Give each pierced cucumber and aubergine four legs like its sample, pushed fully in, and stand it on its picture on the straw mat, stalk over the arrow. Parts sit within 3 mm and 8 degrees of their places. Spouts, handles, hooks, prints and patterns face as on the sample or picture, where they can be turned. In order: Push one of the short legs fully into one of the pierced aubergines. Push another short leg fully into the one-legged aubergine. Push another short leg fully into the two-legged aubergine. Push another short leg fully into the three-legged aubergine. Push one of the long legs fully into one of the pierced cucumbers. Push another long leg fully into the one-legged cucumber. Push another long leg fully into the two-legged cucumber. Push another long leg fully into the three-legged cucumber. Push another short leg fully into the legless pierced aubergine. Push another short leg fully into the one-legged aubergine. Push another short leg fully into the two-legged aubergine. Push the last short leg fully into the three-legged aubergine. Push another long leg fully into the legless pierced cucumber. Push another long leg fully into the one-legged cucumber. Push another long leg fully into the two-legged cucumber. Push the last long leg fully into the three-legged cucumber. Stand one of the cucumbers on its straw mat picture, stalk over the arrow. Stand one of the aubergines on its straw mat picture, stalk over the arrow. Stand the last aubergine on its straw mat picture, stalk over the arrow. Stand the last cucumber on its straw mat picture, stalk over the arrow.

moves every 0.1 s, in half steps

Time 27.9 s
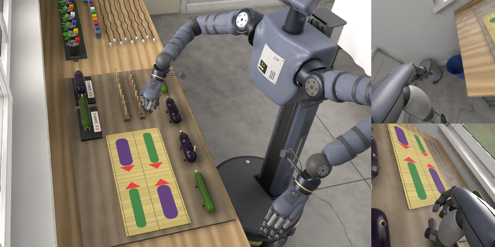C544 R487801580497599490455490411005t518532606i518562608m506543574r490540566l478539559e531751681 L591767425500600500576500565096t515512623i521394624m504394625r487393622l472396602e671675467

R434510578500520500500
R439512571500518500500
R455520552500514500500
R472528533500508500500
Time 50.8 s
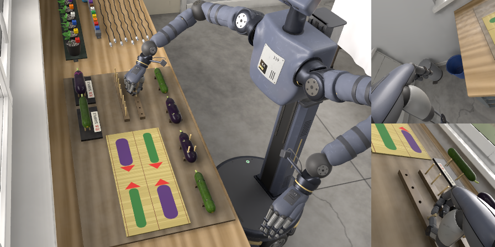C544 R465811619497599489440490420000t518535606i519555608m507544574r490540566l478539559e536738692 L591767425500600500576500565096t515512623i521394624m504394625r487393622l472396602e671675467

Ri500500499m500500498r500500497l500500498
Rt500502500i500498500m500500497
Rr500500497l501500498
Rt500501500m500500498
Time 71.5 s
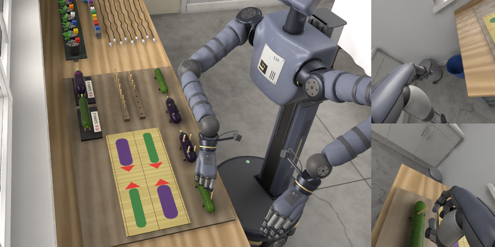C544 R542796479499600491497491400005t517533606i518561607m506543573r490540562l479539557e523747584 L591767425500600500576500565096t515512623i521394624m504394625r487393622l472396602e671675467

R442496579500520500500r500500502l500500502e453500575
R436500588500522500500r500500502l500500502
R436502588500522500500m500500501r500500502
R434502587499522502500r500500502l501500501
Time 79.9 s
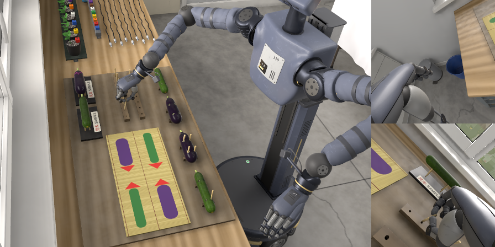C544 R456800594486599494414485451000t518536606i519554607m506543570r490541562l478539556e521737678 L591767425500600500576500565096t515512623i521394624m504394625r487393622l472396602e671675467

R529450476501484498500
R542462455501480498500
R550476437503478499500
R554488424503480499500
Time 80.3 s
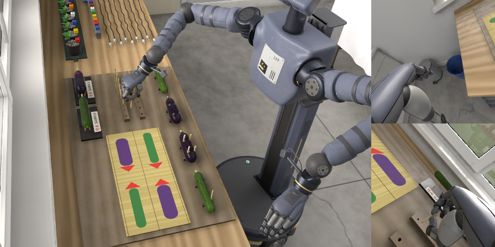C544 R464792585488599493422487439000t518536605i519554607m506543570r490541562l478539556e519735677 L591767425500600500576500565096t515512623i521394624m504394625r487393622l472396602e671675467

R558496416501482498500
R558502414501482498500e476518452
R559502413501480498500e475516449
R558500414500482500500e475518443
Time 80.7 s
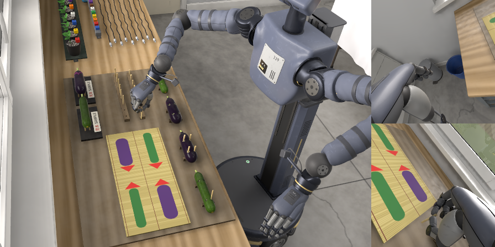C544 R477792567490599493431488428000t518536605i519554607m506543570r490541562l478539556e514739667 L591767425500600500576500565096t515512623i521394624m504394625r487393622l472396602e671675467

R558500414500482500500
R559500413501482498500
R558500414501482498500
R558500414500482500500
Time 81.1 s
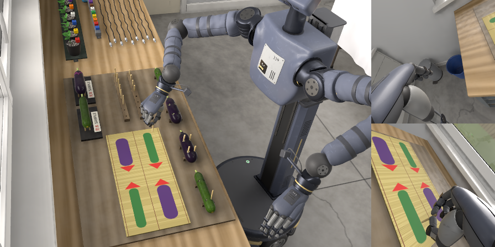C544 R490792548492599492441489420000t518536605i519554607m506543570r490541562l478539556e510743652 L591767425500600500576500565096t515512623i521394624m504394625r487393622l472396602e671675467

R558500414500482500500e486512424
R558500414501482498500
R557500414501482498500i500499500
R558502414503482499500
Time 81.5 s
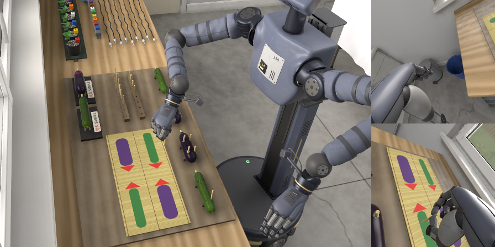C544 R501792531494599492451490413000t518536605i519554607m506543570r490541562l478539556e508746635 L591767425500600500576500565096t515512623i521394624m504394625r487393622l472396602e671675467

R558500414500482500500
R558498414500480500500e505500417
R558498414500480500500t500501500e508496414
R558500414501482498500e515498414
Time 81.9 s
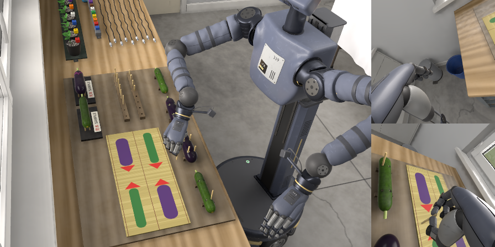C544 R516792510495600492466491406000t518536605i519554608m506543570r490541562l478539556e509747616 L591767425500600500576500565096t515512623i521394624m504394625r487393622l472396602e671675467

R558500414501484498500e522500413
R558498414500482500500e525496415
R558500416500482500500e531496417
R560502422501480498500e534496425
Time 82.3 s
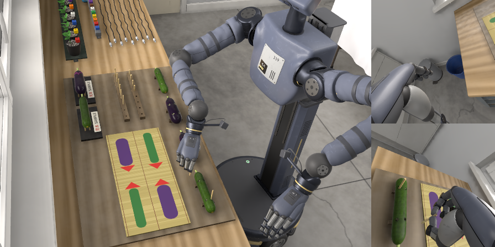C544 R527792494497600493477492403000t518536606i519554608m506543570r490541562l478539556e515746597 L591767425500600500576500565096t515512623i521394624m504394625r487393622l472396602e671675467

R560504431501478498500e534492430
R557508447500476500500
R551508464500476500500
R538508480501482498500
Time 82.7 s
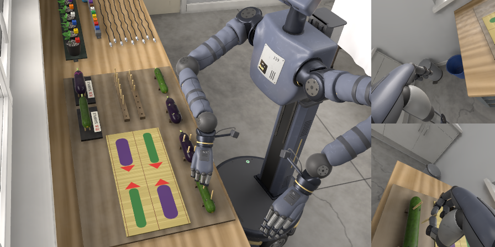C544 R541794479499600494496494400000t518537606i519554608m506543570r490541562l478539556e522745585 L591767425500600500576500565096t515512623i521394624m504394625r487393622l472396602e671675467

R525506489499488497500
R511504496498494499500
hold
R500498500
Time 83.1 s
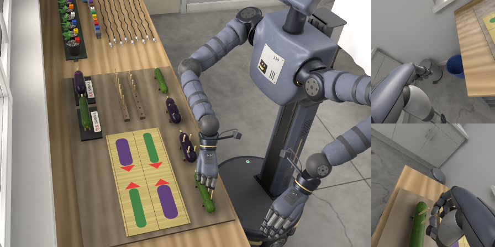C544 R545795478500600493502493400000t518537606i519554608m506543570r490541562l478539556e523746583 L591767425500600500576500565096t515512623i521394624m504394625r487393622l472396602e671675467

R500498500500500500500
hold
R498500495
R496500489498500499500
R494498480497500497500
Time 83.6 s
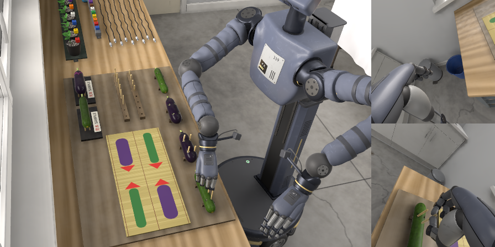C544 R544795476501600493502493400000t518537606i519554608m506543570r490541562l478539556e524745582 L591767425500600500576500565096t515512623i521394624m504394625r487393622l472396602e671674467

R491500476495500496500
R491502476e509492484
R493504481496500498500e506490487
R495504491e501492492
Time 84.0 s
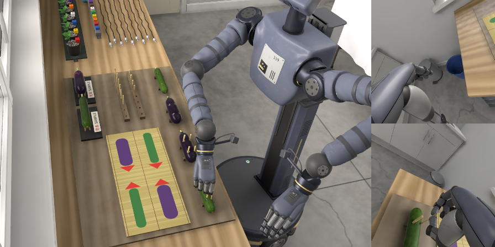C544 R543795472503600490502490400000t518537606i519554608m506543570r490541562l478539556e526744579 L591767425500600500576500565096t515512623i521394624m504394625r487393622l472396602e671674467

R498508499e498492495
R500510500
R500512500
R500510500
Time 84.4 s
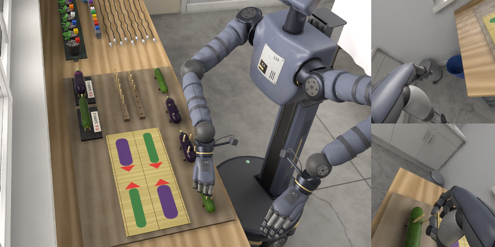C544 R542797471503599490502490401000t518537606i519554608m506543570r490541562l478539556e526744579 L591767425500600500576500565096t515512623i521394624m504394625r487393622l472396602e671675467

R500506500
R500504500
hold
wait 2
Rt501507497i501493497
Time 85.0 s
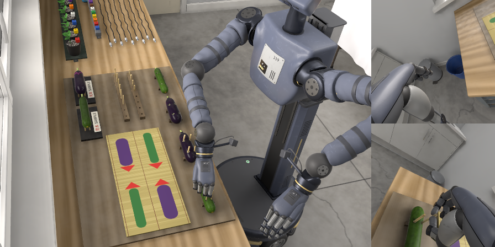C544 R542798471503599490502490401000t518537606i519554608m506543570r490541562l478539556e526744578 L591767425500600500576500565096t515512623i521394624m504394625r487393622l472396602e671675467

Rt502514492i503487491m500500499r500500499l501501499
R499504502t503521486i504481485m500500497r500500497l501501498
R499508502t503522485i505480484l501501498
R499510502t502519489i504483488m500500497r500500497l500501498
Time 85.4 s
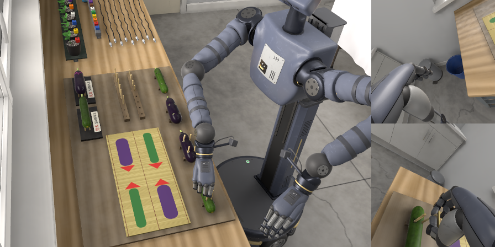C544 R542799471503599490502490401000t518538605i519553608m506543567r490541560l479540555e526745579 L591767425500600500576500565096t515512623i521394624m504394625r487393622l472396602e671674467

R499512502t502514492i503486491m500500497r500501497l500500498
R499514502t502516490i503485489l500500498
R500514500t502518488i504483487m500501498r499501498l500501498
R501516503t503520487i505481486m500501498
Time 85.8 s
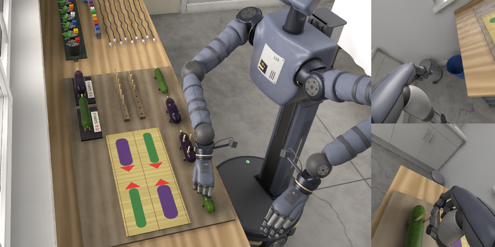C544 R542800471503599490502490401000t518538606i519553608m506544564r490542557l479541552e527746579 L591767425500600500576500565096t515512623i521394624m504394625r487393622l472396602e671674467

R499518502t503522485i505479484r499501499l500501499
R497522503503500499500m500501499
R499522502r500501499
R499520502
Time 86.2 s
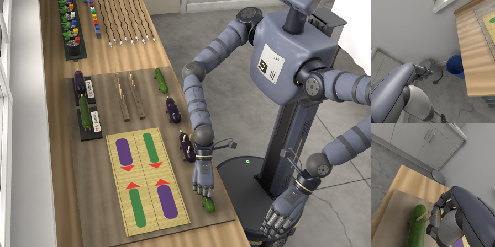C544 R542802471503599490502490401000t518538606i519553608m506545563r490543556l478542551e527746579 L591767425500600500576500565096t515512623i521394624m504394625r487393622l472396602e671675467

R498522504
hold
hold
R498520504t502517490i504483489
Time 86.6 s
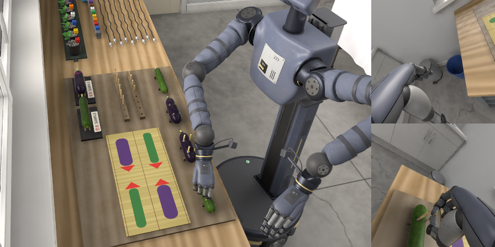C544 R543802471503599489502489401000t518538605i519553608m506545563r490543556l478542551e527746579 L591767425500600500576500565096t515512623i521394624m504394625r487393622l472396602e671675467

R498516504t500506497i501494497
R497510501t500499500i500501500
R498500499500500500500t501497500i500502500
R502492501t501496501i500503500
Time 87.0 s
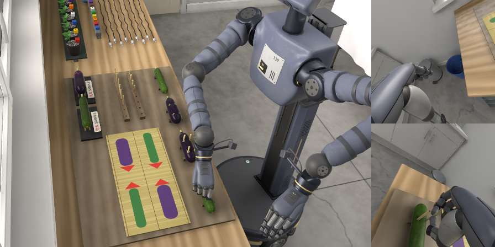C544 R542802471503599490502490400000t517537605i519555608m506545563r490543556l478542551e527747579 L591767425500600500576500565096t515512623i521394624m504394625r487393622l472396602e671675467

R502486501498500499500t500495502i499504500
R499480502t500496501i499506500m500499505r500498504l501498502
R498476505t500498500m500498507r500499504l500499503
R486474520500504500500m500498507r500498507l501498506
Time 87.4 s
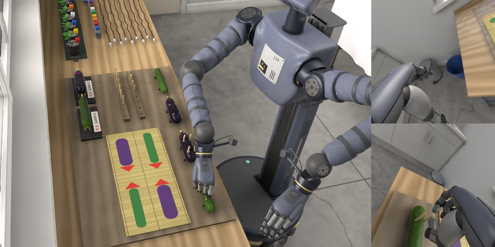C544 R542798472504599490502490401005t518532606i518561608m506543568r490541559l478540554e526745580 L591767425500600500576500565096t515512623i521394624m504394625r487393622l472396602e671674467

R474476539499510502500m500500506e463486538
R459484562499516502500m500501505r500500504l500500503
R449494580500518500500m500500502r500500502l500500502
R441500587500520500500m500500502r500500502l500500502
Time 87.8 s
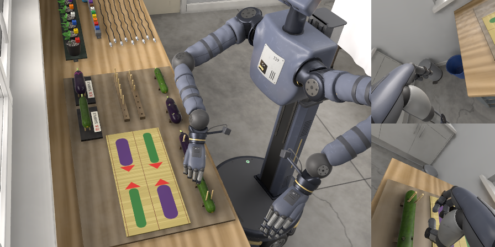C544 R532795487501599489490489401005t518532606i518562608m506543573r490541564l478540558e517744592 L591767425500600500576500565096t515512623i521394624m504394625r487393622l472396602e671675467

R440502589502520501500
R442502590502520501500r500500501e469502587
R442502590500522500500r500500501e474498587
R440504589500522500500
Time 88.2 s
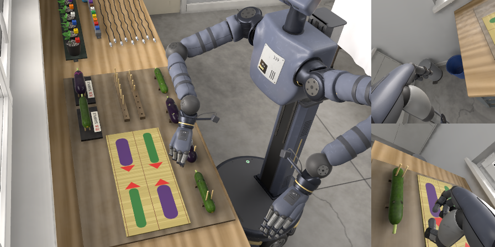C544 R519795506499599489474489404005t518532606i518562608m506543574r490540566l478539559e510745612 L591767425500600500576500565096t515512623i521394624m504394625r487393622l472396602e671674467

R440504589502520501500
R440502589502520501500
R441500587502520501500
R441502587500520500500e498490582
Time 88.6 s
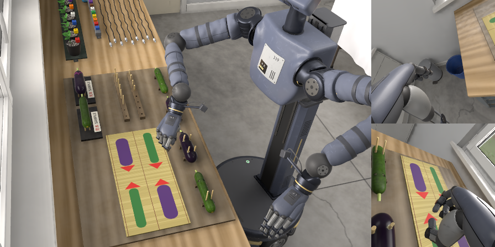C544 R506796525496599489460489409005t518532606i518562608m506543574r490540566l478539559e507746631 L591767425500600500576500565096t515512623i521394624m504394625r487393622l472396602e671674467

R440502589499522502500e502486582
R440502589501522503500
R442502590502520501500
R442502590500520500500
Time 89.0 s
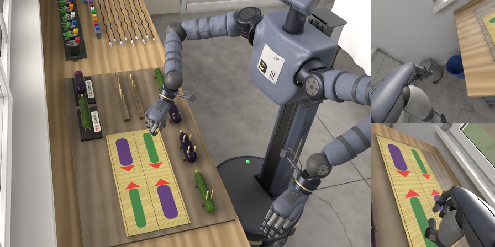C544 R492796545494599490446488417005t518532606i518562608m506543574r490540566l478539559e509743649 L591767425500600500576500565096t515512623i521394624m504394625r487393622l472396602e671674467

R440502589500522500500
R441502587501522503500
R441502587501520503500e519478561
R440502589500520500500e519474559
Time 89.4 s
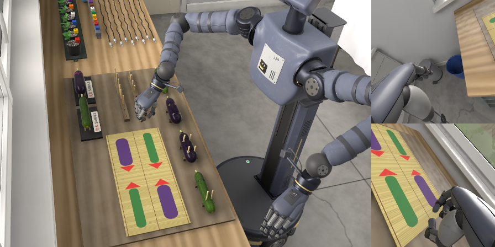C544 R481797562491599491435488425005t518532606i518562608m506543574r490540566l478539559e513739664 L591767425500600500576500565096t515512623i521394624m504394625r487393622l472396602e671674467

R440500589500522500500e522476554
R440500589502522501500
R440502589501520503500
R440502589499520502500
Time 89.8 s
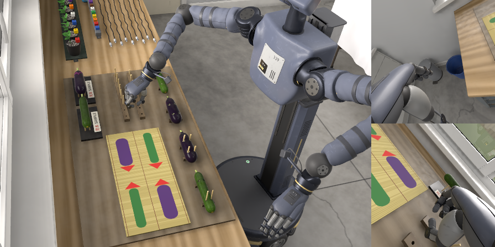C544 R466797584489599493422487438005t518532606i518562608m506543574r490540566l478539559e518735675 L591767425500600500576500565096t515512623i521394624m504394625r487393622l472396602e671674467

R441502587499522502500
R442504584502522501500
R448508577502518501500
R460516559499514502500
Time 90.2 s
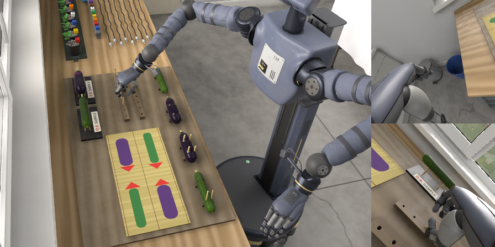C544 R454798601488599495414487450005t518532606i518562608m506543574r490540566l478539559e522732681 L591767425500600500576500565096t515512623i521394624m504394625r487393622l472396602e671674467

R474526539499510502500
R487532518
R494532504
R498526499
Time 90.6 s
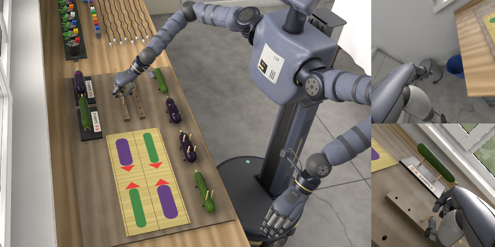C544 R451805605487599495413486453005t518532606i518562608m506543574r490540566l478539559e523734681 L591767425500600500576500565096t515512623i521394624m504394625r487393622l472396602e671674467

R501516498e495500496
hold
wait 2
R500500500
Rt500504500i501495499
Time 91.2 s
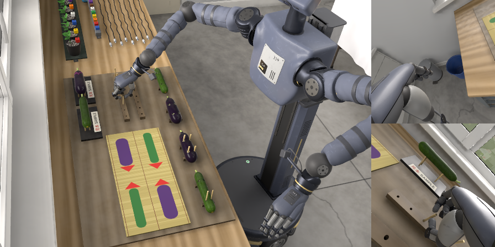C544 R451806605487599495413486453005t518532606i518562608m506543574r490540566l478539559e522734681 L591767425500600500576500565096t515512623i521394624m504394625r487393622l472396602e671674467

Rt500505500
R501498503i501495500
Ri500495500
Ri500495500
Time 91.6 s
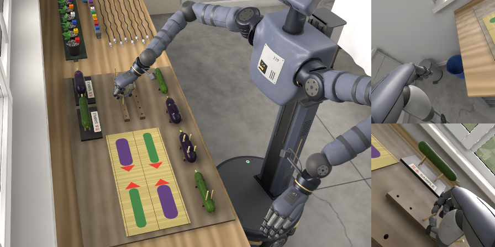C544 R451806605487599495413486453000t518537606i519556608m506543574r490540566l478539559e522734681 L591767425500600500576500565096t515512623i521394624m504394625r487393622l472396602e671674467

Rt500501500i500495500
Rt500499499i500499499m500500499r500500499
Rm500500498r500500498l501500498
Rt500502499i500498499m500500497r500500497
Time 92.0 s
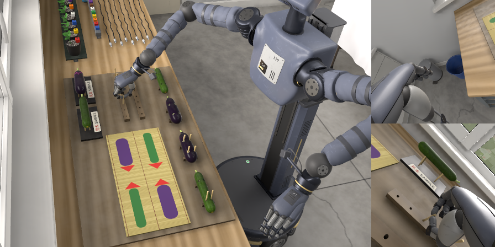C544 R451806605487599495413486453000t517536606i519554608m506543573r490540565l479539559e522734681 L591767425500600500576500565096t515512623i521394624m504394625r487393622l472396602e671675467

Rl500500498
Rm500500498r500500498l500500498
hold
hold
R500494500m500500499
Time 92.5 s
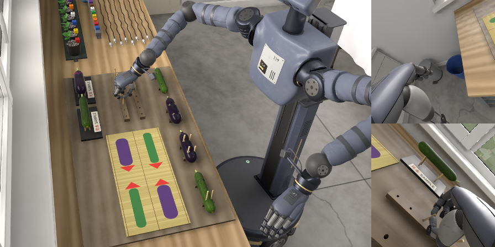C544 R451806605487599495413486453000t517537606i519553608m506543570r490540562l479540556e522734681 L591767425500600500576500565096t515512623i521394624m504394625r487393622l472396602e671675467

R500486500
R504470500500498500500
R511458496500494500500
R521450488500488500500
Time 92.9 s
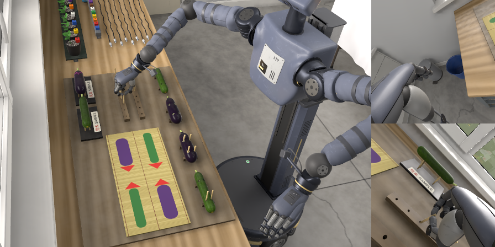C544 R452800605487599495414486451000t517537606i519553608m506543570r490540562l479540556e523732683 L591767425500600500576500565096t515512623i521394624m504394625r487393622l472396602e671675467

R532448473501482498500
R546462453503478499500
R555478433503476499500
R559490419501478498500
